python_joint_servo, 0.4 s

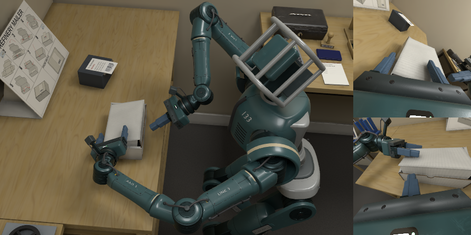R joints 133 14 -114 128 -129 63 112, 435 42 965, 80 32 -50, 37 -93 0, 0. L joints 82 37 -82 69 -21 59 -58, 577 62 939, 1 -98 -20, -91 -10 40, 85. Torso joints 238. Base. Camera 340 1042 2050, 1 -70 -72, -100 -5 3
right.servo_j([2.326, 0.246, -1.984, 2.234, -2.253, 1.092, 1.958])
right.gripper.move(0.000)
left.servo_j([1.436, 0.653, -1.435, 1.198, -0.364, 1.036, -1.010])
left.gripper.move(0.085)
torso.move(0.238)
base.move(0.000, 0.000, 0.000)

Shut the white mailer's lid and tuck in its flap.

right.servo_j([2.433, 0.279, -1.896, 2.251, -2.081, 1.096, 1.885])
left.servo_j([1.405, 0.662, -1.411, 1.219, -0.415, 1.037, -1.182])
